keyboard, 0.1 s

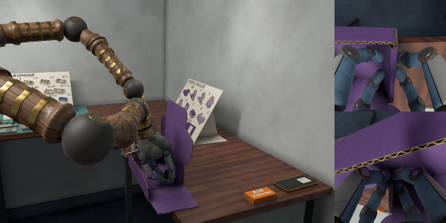R 6 518 1006, 39 92 -1, 68 -28 68, 1, tips 0 -9 175, 11 3 177, 0 12 177, -10 0 177. L -89 498 1180, 14 99 2, -90 12 42, 33, tips 0 25 176, 30 -1 175, 1 -28 175, -22 2 176. Base. Camera 538, 0 25 97, 100 -1 0

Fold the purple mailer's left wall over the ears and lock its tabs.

R> x1 L> x33 thumb 0 -2 -2 index 1 1 1 ring 1 0 -1
